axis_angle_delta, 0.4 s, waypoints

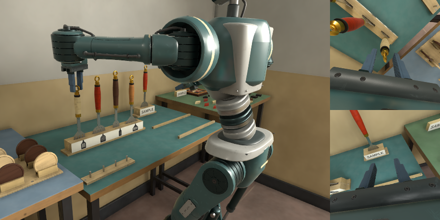R 474 -331 208, 87 -7 -50, -9 -100 0, 42. L 544 276 274, 1 0 -100, -44 90 0, 39. Base. Camera -373 782 502, 62 -72 -30, -75 -66 4

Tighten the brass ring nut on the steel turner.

right position: 0.0 0.0 0.0; rotation: -0.56 0.00 0.83 0.9
left position: 0.1 0.0 0.1; rotation: -0.01 0.00 1.00 54.9
base: 0.0 0.0 0.0
